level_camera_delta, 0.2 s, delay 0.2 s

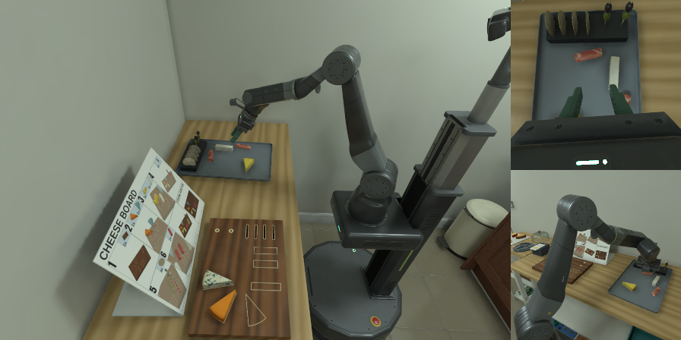R -84 674 1062, -52 85 0, 0 0 100, 46. Base. Camera 782, 1 63 77, 100 -2 0

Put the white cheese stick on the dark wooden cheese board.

R486525543501517500500
